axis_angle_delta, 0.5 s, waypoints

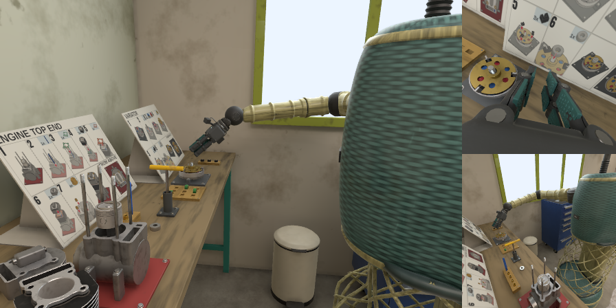R 830 -384 109, 63 42 -66, 55 -83 0, 23. Base. Camera 164 753 422, 39 -89 -24, -92 -40 2

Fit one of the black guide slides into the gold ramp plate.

position: 2.0 -5.6 -1.1; rotation: -0.06 0.05 1.00 31.5
base: 0.0 0.0 0.0
